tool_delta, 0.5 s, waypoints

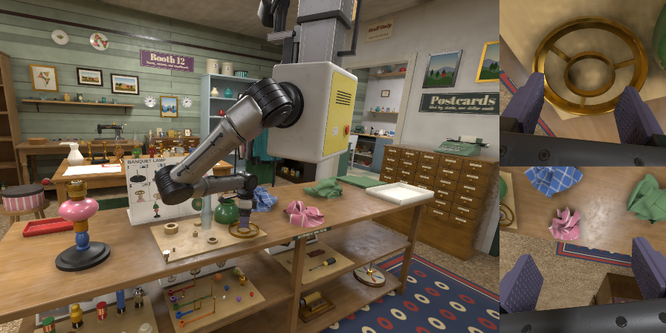R 187 -63 1402, 0 100 0, 58 0 81, 94. L 2 460 968, 0 100 -1, -2 1 100, 75. Base. Camera 524, 1 23 97, 100 -6 0

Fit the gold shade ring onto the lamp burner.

R500499500500500500500 L496505508499500499500 B500500500
